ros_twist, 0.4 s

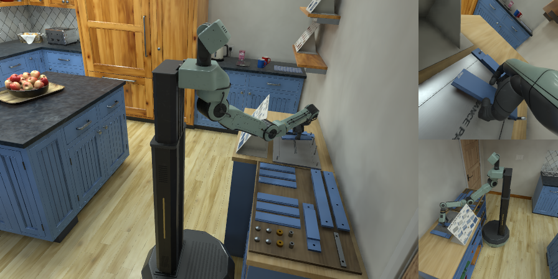R 598 538 51, -1 -5 -100, -8 100 -5, 25, tips 22 26 129, 22 87 131, 8 54 76, -13 52 67. Base. Camera 179 -1194 912, -8 87 -48, 99 12 6

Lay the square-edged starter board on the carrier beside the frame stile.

twist: {linear: {x: 0.003, y: 0.064, z: -0.051}, angular: {x: 0.00, y: 0.01, z: -0.38}}
gripper: {position: 0.010}
thumb: {thumb_x: 0.000, thumb_y: 0.000, thumb_z: 0.000}
index: {index_x: 0.000, index_y: 0.000, index_z: 0.000}
middle: {middle_x: 0.000, middle_y: 0.000, middle_z: 0.000}
ring: {ring_x: 0.000, ring_y: 0.000, ring_z: 0.000}
cmd_vel: {linear: {x: 0.000, y: 0.000}, angular: {z: 0.000}}
